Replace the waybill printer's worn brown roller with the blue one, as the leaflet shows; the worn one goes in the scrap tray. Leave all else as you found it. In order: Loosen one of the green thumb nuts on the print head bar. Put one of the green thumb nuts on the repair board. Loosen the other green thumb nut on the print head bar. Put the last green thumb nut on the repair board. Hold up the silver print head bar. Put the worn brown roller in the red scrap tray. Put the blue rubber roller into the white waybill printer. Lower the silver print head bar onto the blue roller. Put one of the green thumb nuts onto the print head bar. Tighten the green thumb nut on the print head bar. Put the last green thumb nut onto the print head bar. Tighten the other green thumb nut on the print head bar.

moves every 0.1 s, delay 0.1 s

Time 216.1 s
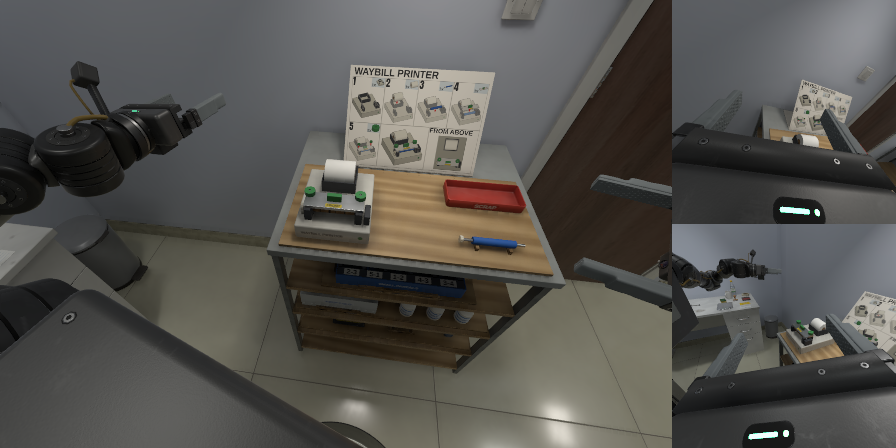C547 R572561307415507553550477583110e644593220 L437561383536507593593484466110e356579293

hold
B504500503
B516500509
B531500518
B543501527
L501503506e498496498 B553502533
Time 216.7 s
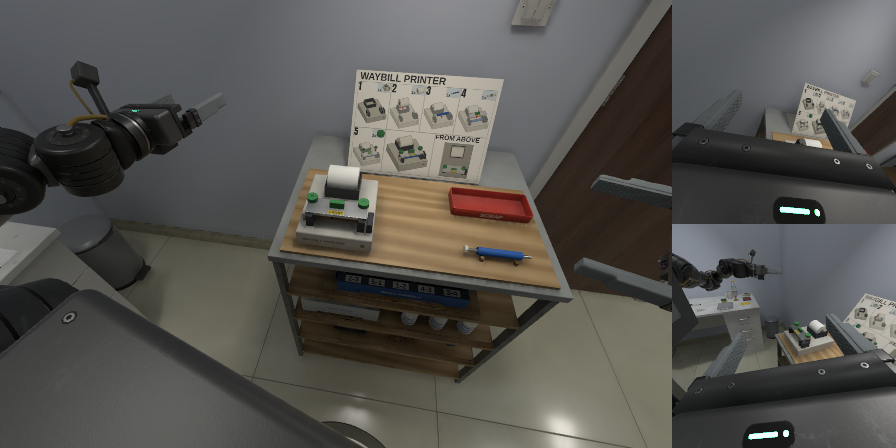C547 R572561307415507553550477583110e643593218 L437560383536506593593484466110e357579294

Le498495498 B558502534
B557502533
R499500500 B551501530
B542501525
B529501517
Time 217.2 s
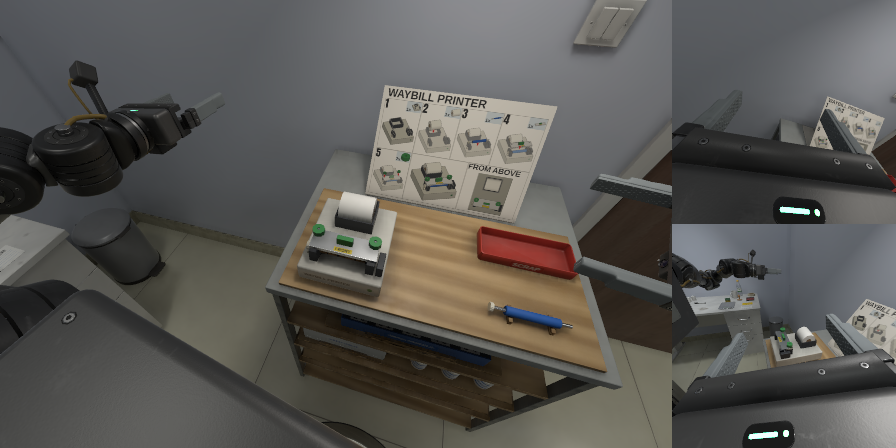C547 R572561307415507553550477584110e643593216 L437561383536507593593484466110e355577291

R499498496 L500498497e502505502 B513500509
hold
hold
hold
hold
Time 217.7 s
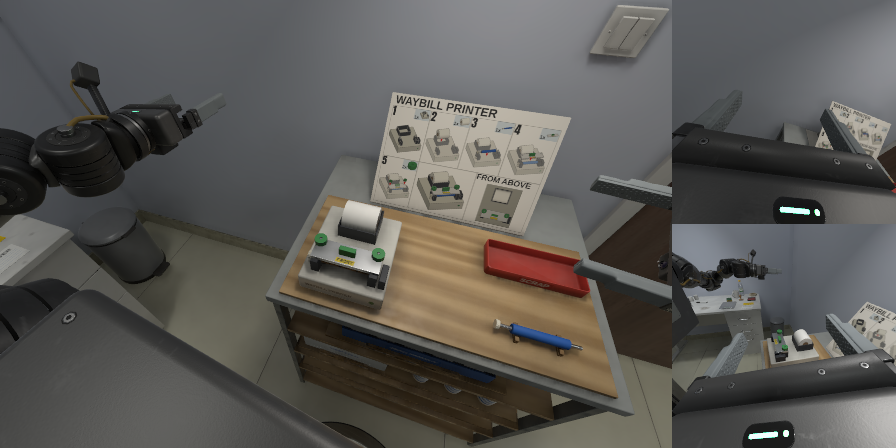C547 R572561307415507553550477583110e644593221 L438560383536507593593484466110e357579294

hold
hold
hold
hold
hold
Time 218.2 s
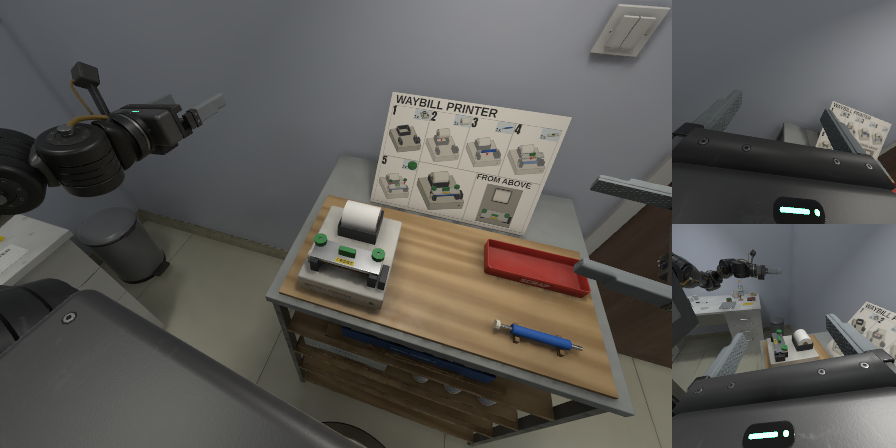C547 R572561307415507553550477583110e644593220 L437561383536507593593484466110e357579293

hold
hold
R499501500
R497503501499499499500
R495506502498497497500e504491505
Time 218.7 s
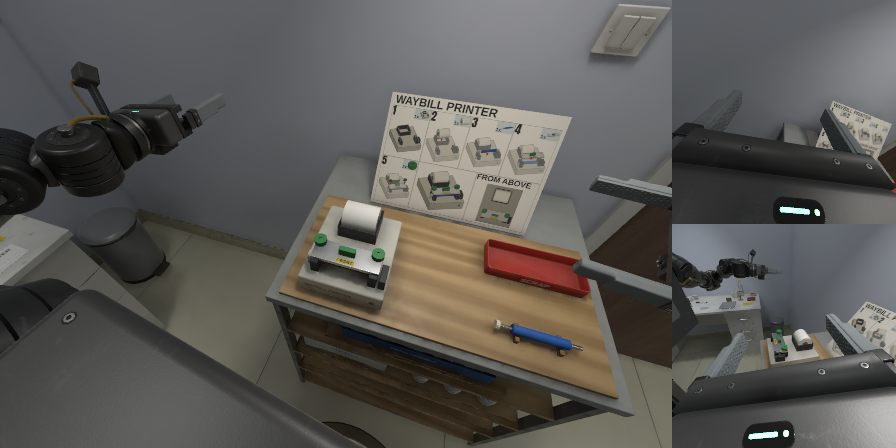C547 R571561307415507553550477584110e644593220 L437561383536507593593484466110e357579293

R494509504497496496500e506485506
R494512504497496495500e506482508
R493514504496495493500e506481509
R494518504495495492500e507476511
R496521504494495491500e507475510
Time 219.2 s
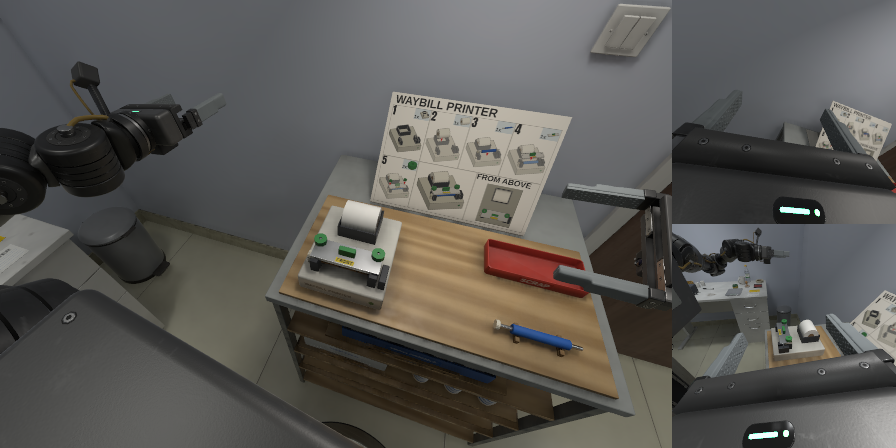C547 R568567309412518545541478589110e646586224 L437561383536507593593484466110e356579293

R500524504493495491500e507473509
R504525503493496490500e507470508
R509527502492496489500e507466505
R514527501492497489500e506466504
R519528499491499489500e505469502
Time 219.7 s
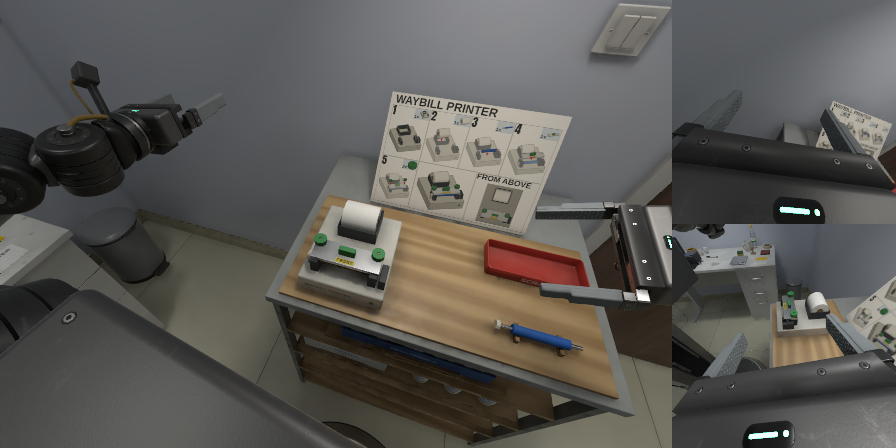C547 R570581311414539534530484594110e650571228 L437561383536507593593484466110e356579293

R523527498492500489500e504470499
R527525496492501489500e505469499
R531523495492502490500e503470495
R532521494493502491500e501473494
R531518493493502492500e502475495
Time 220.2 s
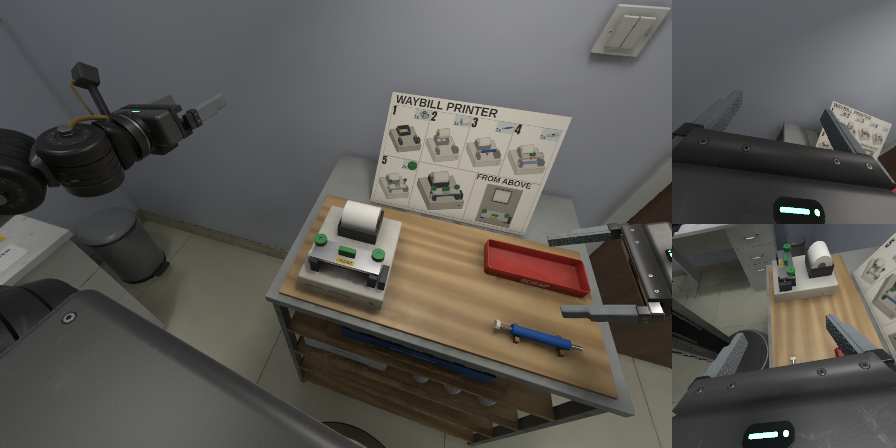C547 R584595309423558527529493596110e652555227 L437561383536507593593484466110e357579293

R530514492494503493500e500478493
R528511492495503494500e500481493
R524509493496503495500e500485494
R519507494497502496500e501489495
R514505495498502497500e499492496
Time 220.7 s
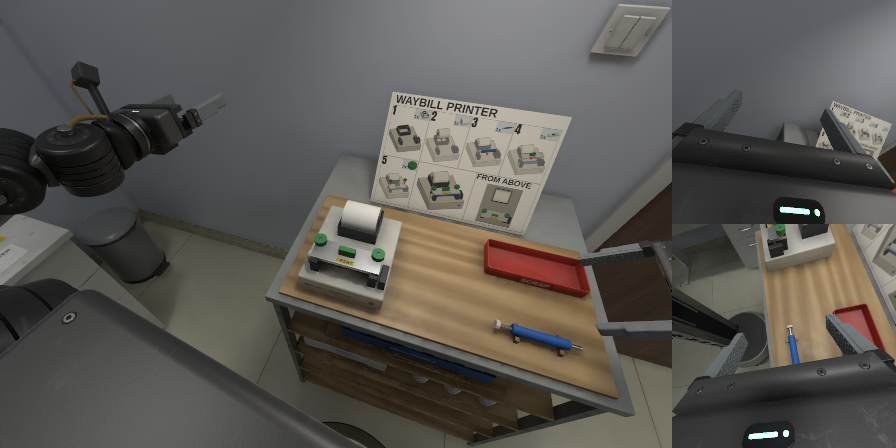C547 R599602304432569525533499594110e653544223 L437561383536507593593484466110e357579293

R509503497498501498500
hold
hold
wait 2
L501500500
L502502500500501500500
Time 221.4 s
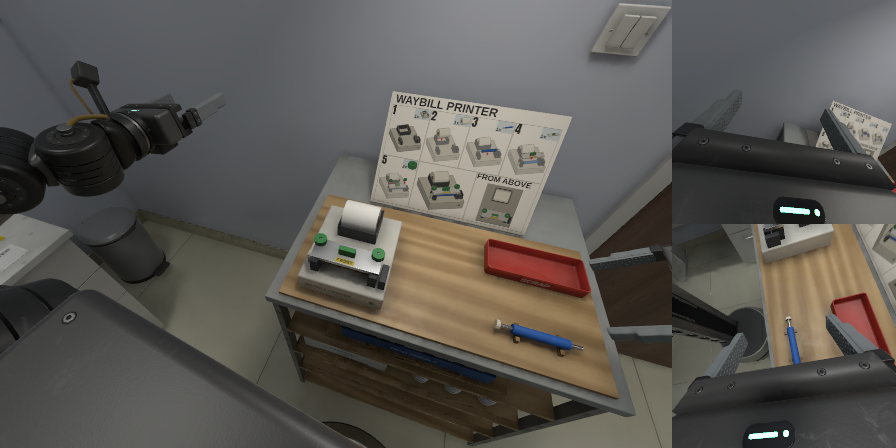C547 R601602304433571524534500594110e653542223 L437560383536507593593484466110e356578293

L503504500
L504505500499502501500e503506502
L507507500499503502500e504507503
L509508500499504502500e504508503
L511510500499504501500e505510504
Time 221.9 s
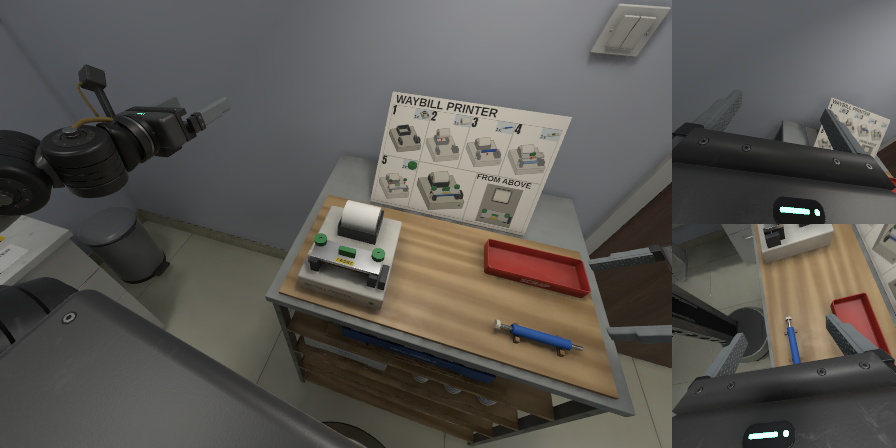C547 R601602304433571524534500594110e653542223 L440563383538508592592485463110e358581294

L513511500498505502500e506511507
L516512499498506502500e507512507
L519513499499507502500e508513507
L522514498499508502500e509514509
L526513497499510503500e511514512
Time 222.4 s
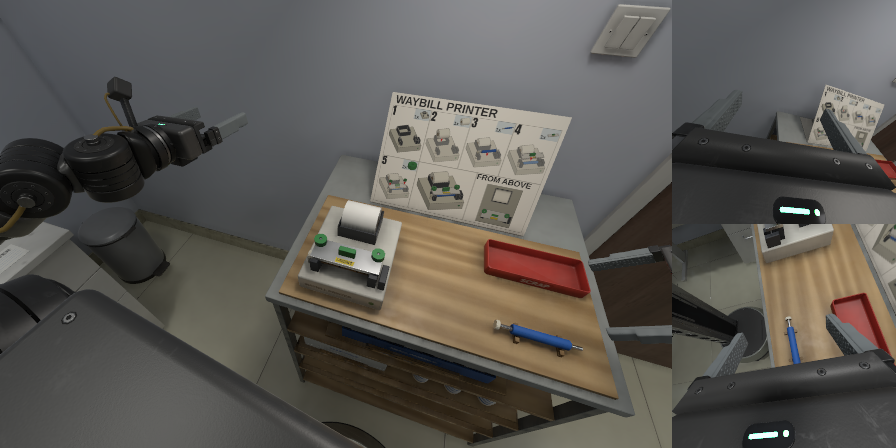C547 R601602304433571524534500594110e653542223 L449570383548512587588487453110e362588298

L529513497500511503500e513514512
L533513495500512503500e514515514
L537513493500513503500e516515517
L540511491501515504500e517513519
L544510488502516504500e519512521
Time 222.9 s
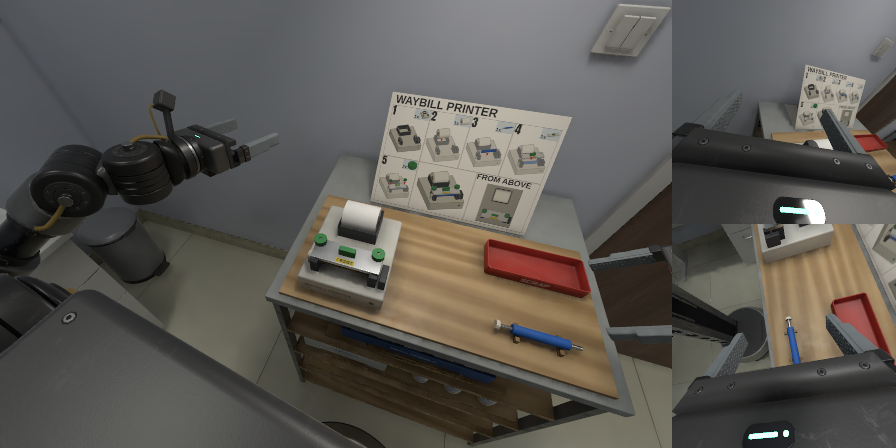C547 R601602304433571524534500594110e653542223 L466577380565516575576492436110e370596307

L547508485503517504500e521511523
L549507483504518505500
L550505480505520505500
L551504476506521506500e525503528
L552503472507522506500e526499530
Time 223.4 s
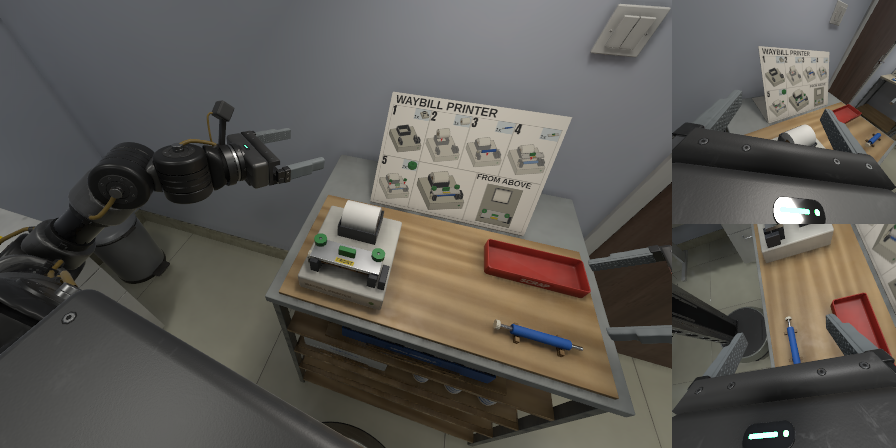C547 R601602304433571524534500594110e653542223 L489580372582517554555502416110e380600317

L551502469508523506500e528496531
L549502466510523507500e528492532
L546502463511524508500e529488532
L541503462512524508500e529484531
L537505461512524509500e529480531
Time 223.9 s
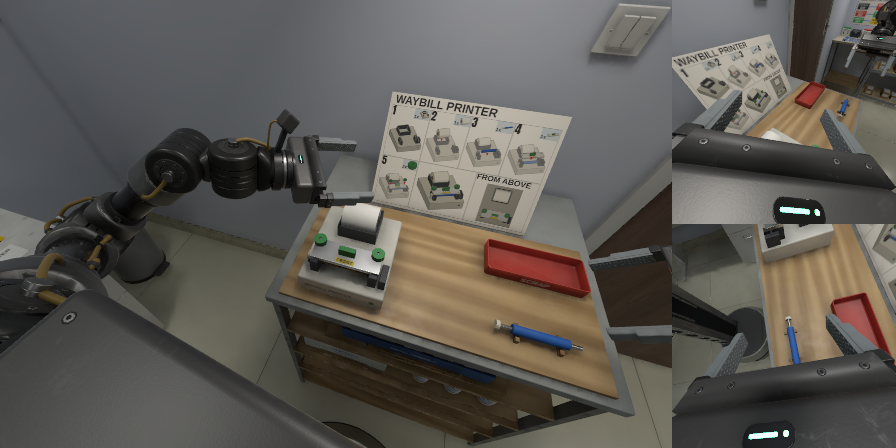C547 R601602304433571524534500594110e653542223 L518582353596523517511524404110e399596337

L533507460513524510500e530475531
L527509462514524510500e529472528
L520511464515524511500e527468526
L514514467515523512500e527465524
L509515471515522512500e526461522
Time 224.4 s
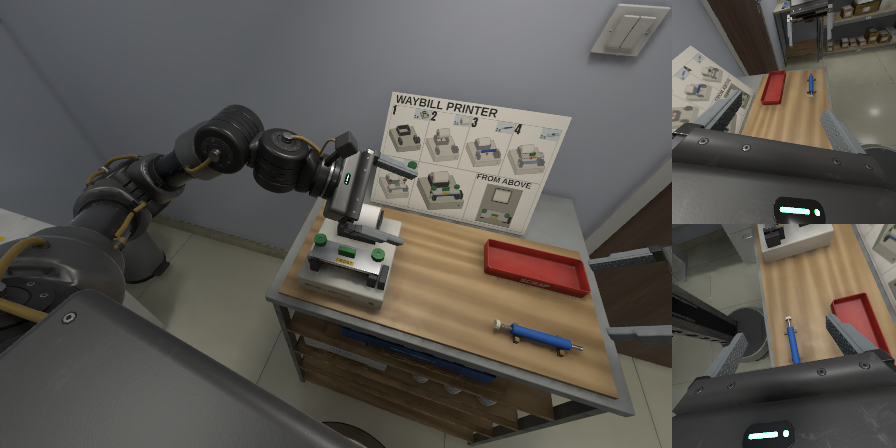C547 R601602304433571524534500594110e653542223 L531586335591538487469544416110e412585349

L503517477515520513500e524458519
L497518483515519514500e523457516
L492518488515518514500e520457512
L488517494514517514500e519455509
R500500500 L483517500514516515500e517455506
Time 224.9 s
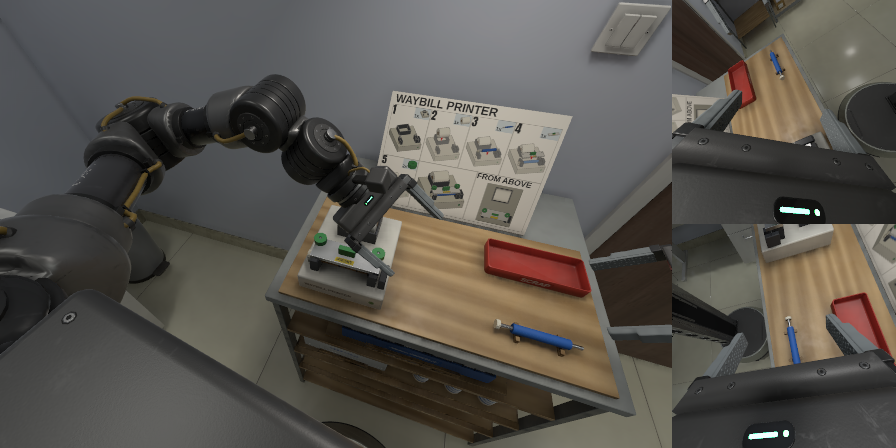C547 R601602304433571524534500594110e653542223 L532596323568567470429551452110e426558359

L480515505513514515500e515456503
L478512509513512515500e513455501
L476509512512510514500e512455497
L474507516511509514500e510457495
L474504518510507514500e509461494
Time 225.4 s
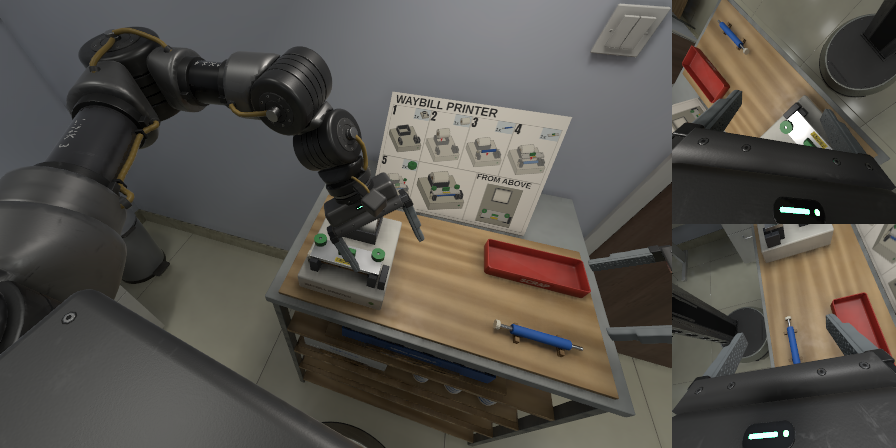C547 R601602304433571524534500594110e653542223 L522603327544586475410539480110e431539359

L473501520510506513500e507463492
L473498520509505513500e505464491
L474496520508503512500e505467490
L474495519507502511500e503470490
L476493518506502510500e502473490
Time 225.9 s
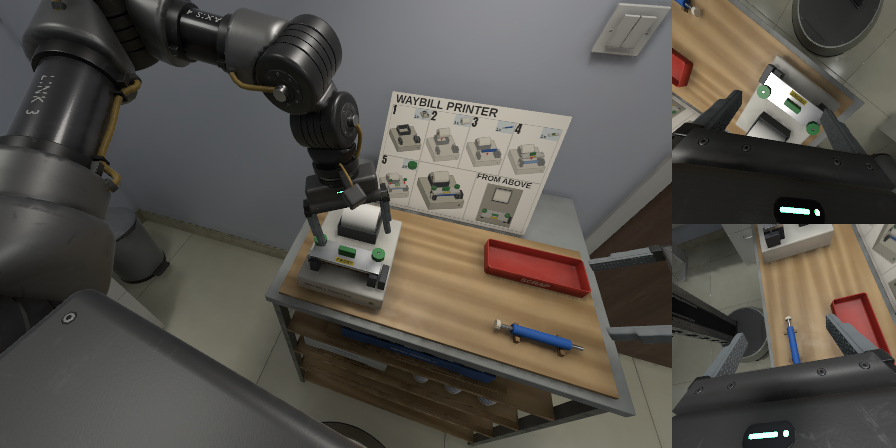C547 R601602304433571524534500594110e653542223 L508603337520597487402520495110e434520355

L478493516506502509500e503476490
L480493514505501508500e501479491
L483492512504500506500e501482491
L486493510503500505500e501485492
L488494508503500505500e501488494
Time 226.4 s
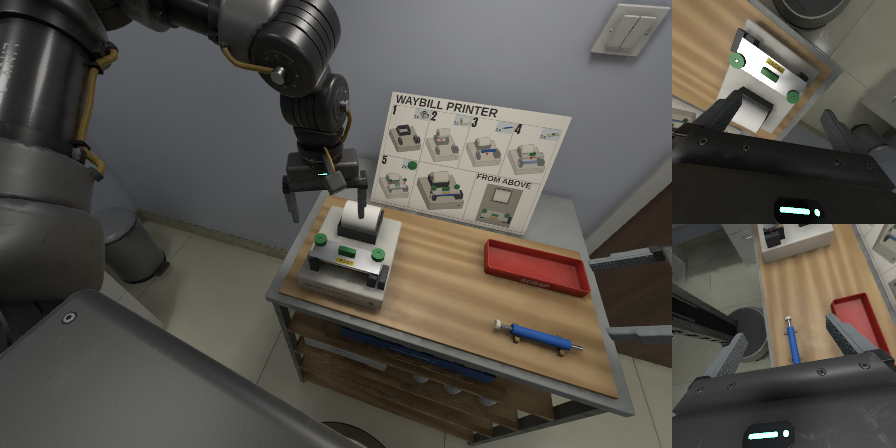C547 R601602304433571524534500594110e653542223 L496599346505600497400505498110e435508350

L490496506e501491495
L494497504501500502500
L497499502
L499499501
hold
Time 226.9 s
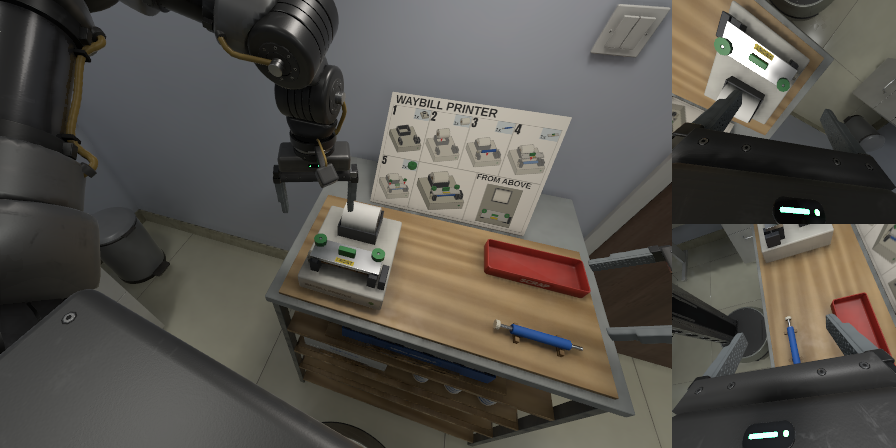C547 R601602304433571524534500594110e653542223 L492598348500600500400500498110e435504348

hold
L500505500500499500460
L501511500500499500460
L501517500500500500460
R500500500 L500522500501500500460
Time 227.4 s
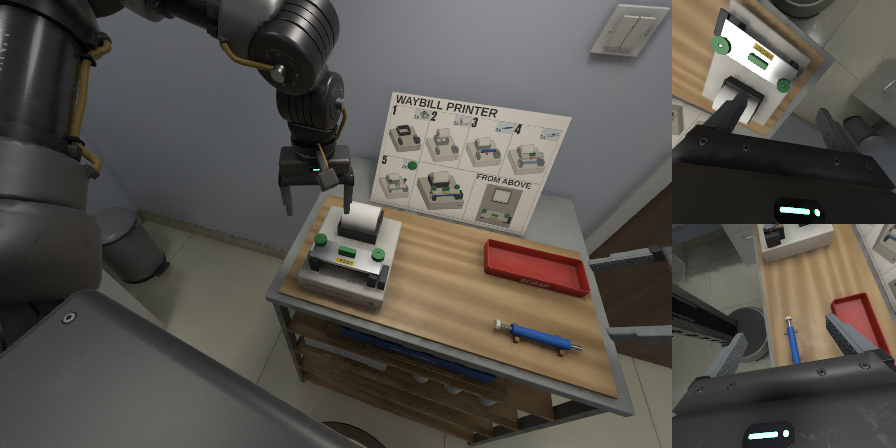C547 R601602304433571524534500594110e653542223 L492602349500600500400500498081e436507349

L500527500501499500460
L501529500500499500470
L501528500
L501525501
L500522500
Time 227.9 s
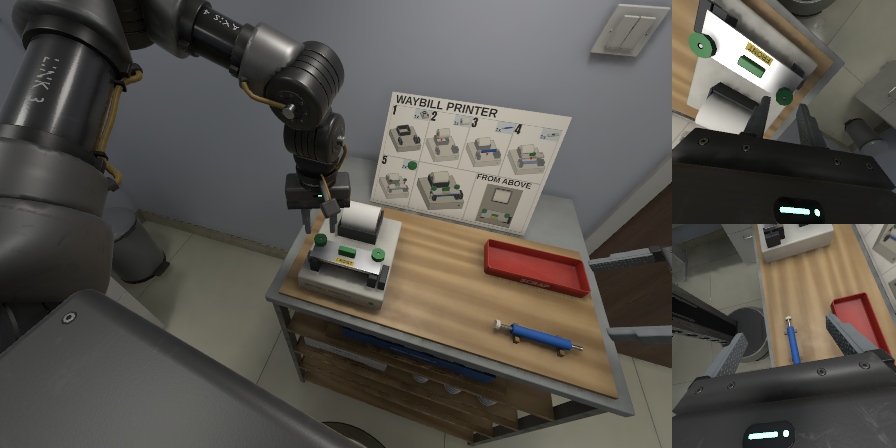C547 R601602304433571524534500594110e653542223 L493615349500600500400500497038e439514353

L500520500
L500516500e505508503
L499512500
L500505500
hold
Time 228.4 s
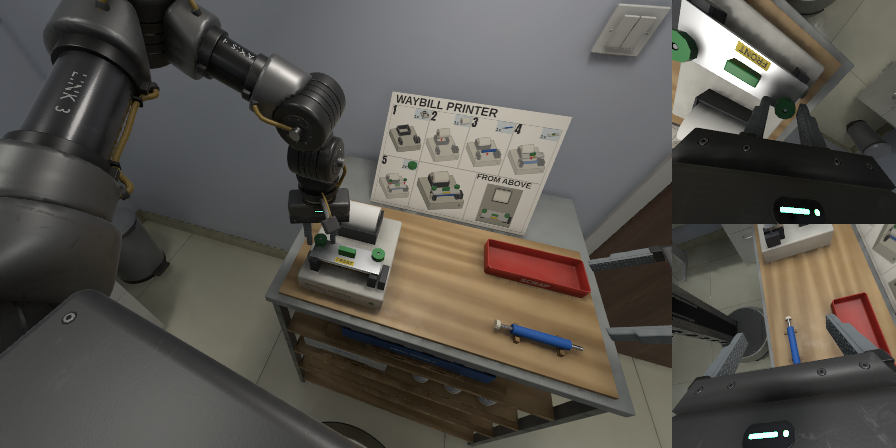C547 R601602304433571524534500594110e653542223 L493623349500600500400500497038e441521356

L500500500
hold
L500500500500500500476
hold
hold
hold
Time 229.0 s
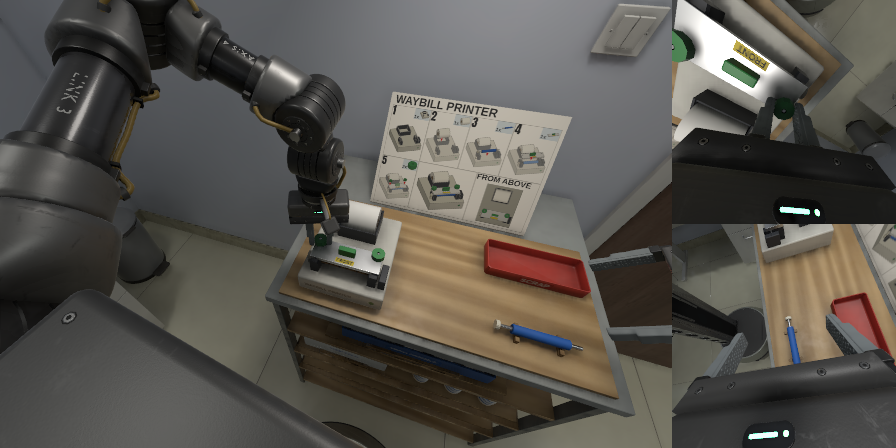C547 R601602304433571524534500594110e653542223 L493624349500600500400500497026e442521356

L501500500500496500500
L501500500501476500500
L501500500501455499500
L501500500500445499500
L501500500500443499500e498503501
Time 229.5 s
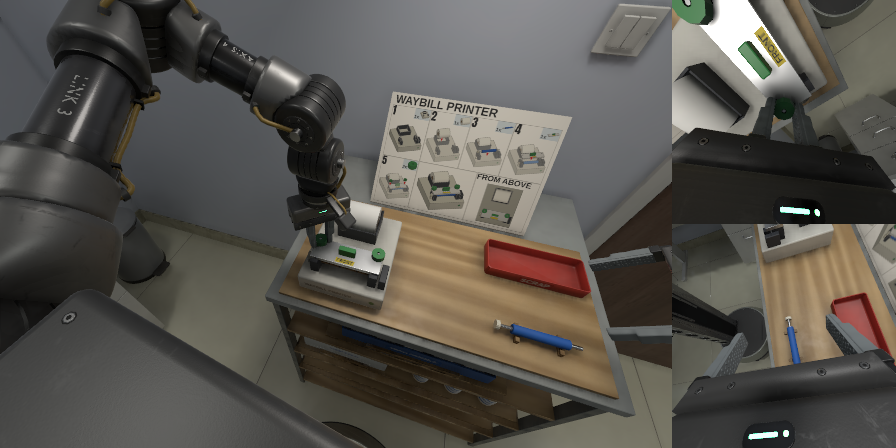C547 R601602304433571524534500594110e653542223 L492624349499600500411499454025e441522356

L501500500501444499500
L501500500501444499500
L501500500501444499500
L501500500501443500500e499503501
L501500500501442500500
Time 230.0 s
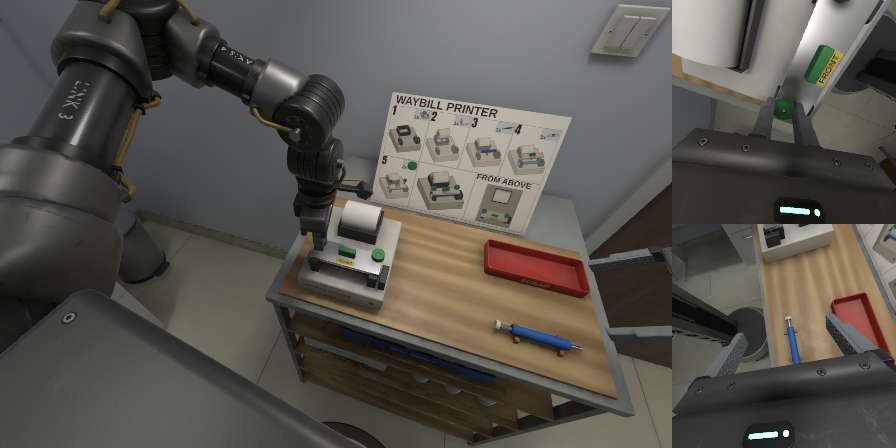C547 R601602304433571524534500594110e653542223 L493624349500600500505500400025e440525357

L501500500501443500500
L501500500501443500500e499503501
L501500500501443500500
L501500500501444500500
L501500500501443500500e499502501
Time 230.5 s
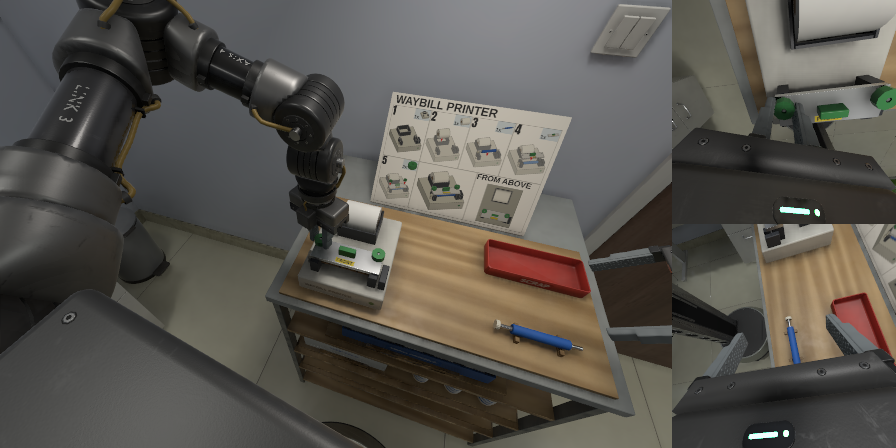C547 R601602304433571524534500594110e653542223 L493624349500600500589500454025e439527357

L501500500501443500500
L501500501501443500500
L501500501500443500500e499504501
L500500501500444500500
L500500501500443500500
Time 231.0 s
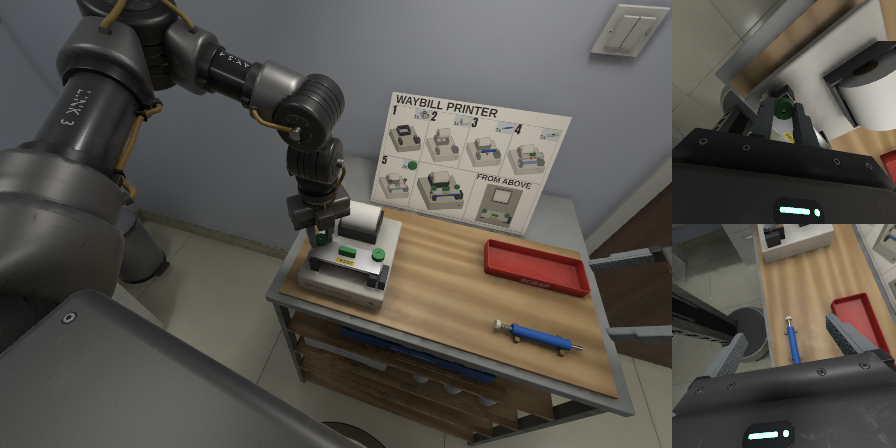C547 R601602304433571524534500594110e653542223 L493623349500600500589500545025e438529358

L500500500500442500500e501502500
L500500501500443500500
L500500501500443500500
L500500501501443500500
L500500500501443500500e499502501
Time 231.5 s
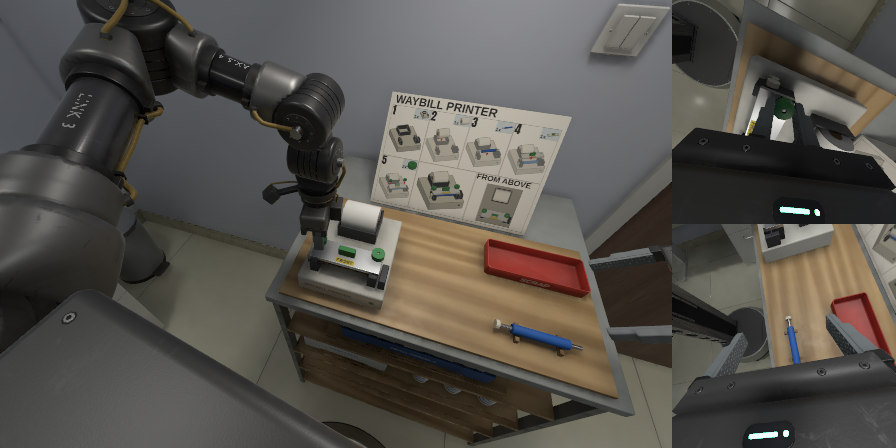C547 R601602304433571524534500594110e653542223 L493623349500600500495500600025e437531358

L500500500501443500500
L500500501501447500500
L500500501501466500500
hold
hold
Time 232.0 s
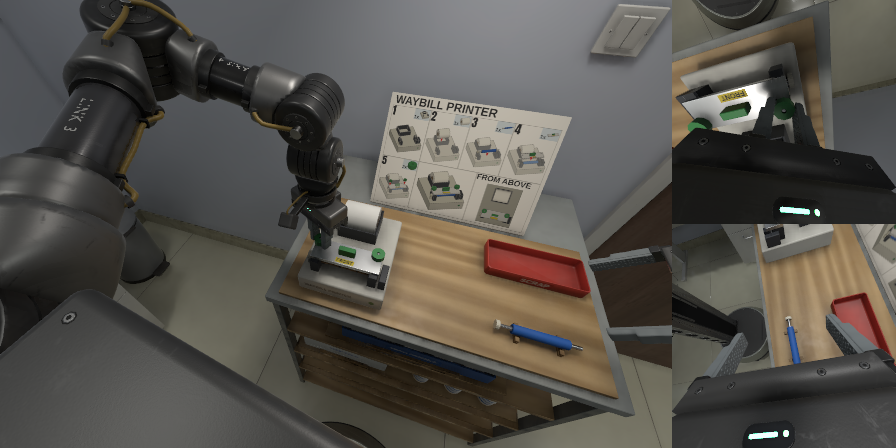C547 R601602304433571524534500594110e653542223 L493623349500600500431500572025e437533359

hold
L500500500500500500510
L500500500500500500509
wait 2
L500500500
hold
L500500500500512500500e502496499
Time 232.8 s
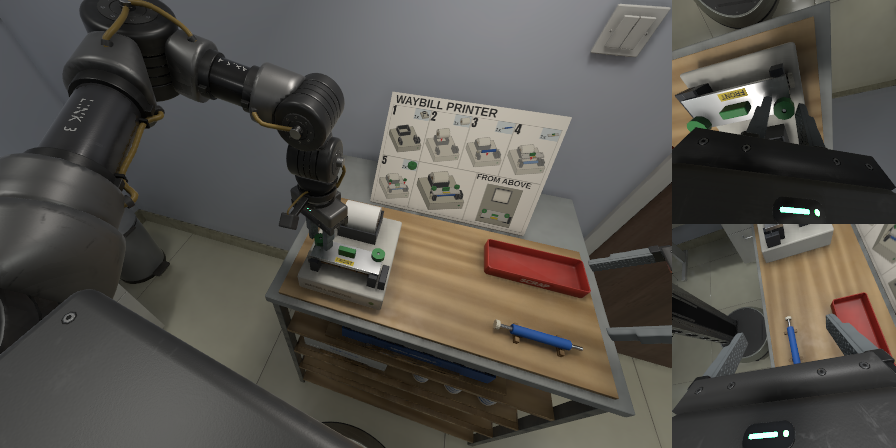C547 R601602304433571524534500594110e653542223 L493623349500600500431500572034e437533359

L500500500500534500500
L500499500500551500500
L500499500500557500500
L500500500500557500500e502494499
L500500500500557500500
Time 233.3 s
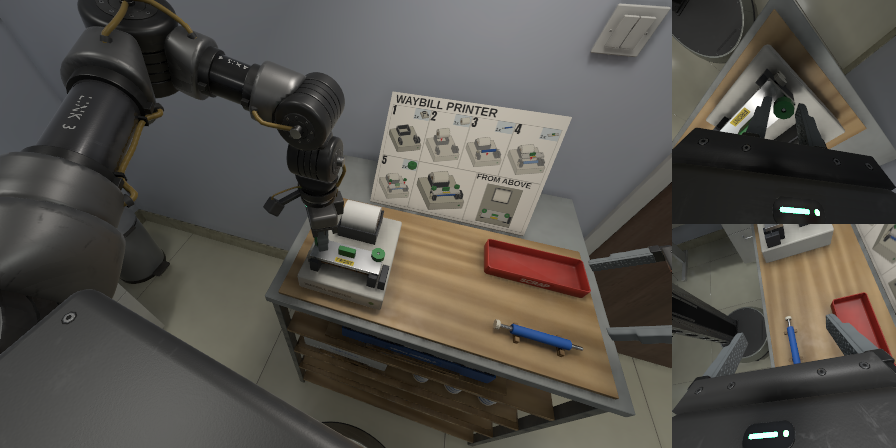C547 R601602304433571524534500594110e653542223 L493623349500600500487500599034e437531358

L499500500501556500500
L500500500500556500500
L500500500500556500500e501495499
L500500500500556500500
L499500500500557500500
